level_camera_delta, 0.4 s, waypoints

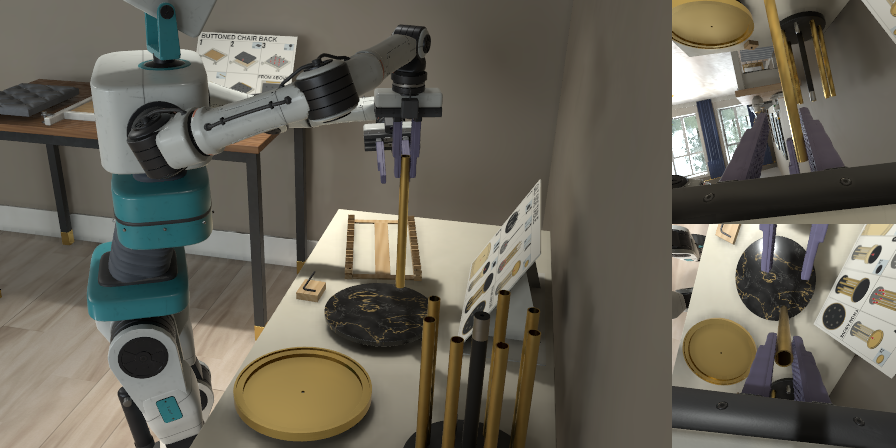R 142 526 1394, 0 100 0, 100 0 2, 19. L 131 573 1489, 0 33 -95, 100 -7 -3, 40. Base. Camera 930, 0 42 91, 100 0 0

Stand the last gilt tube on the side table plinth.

R522516400500499500481 L505496531543518482500 B500500500
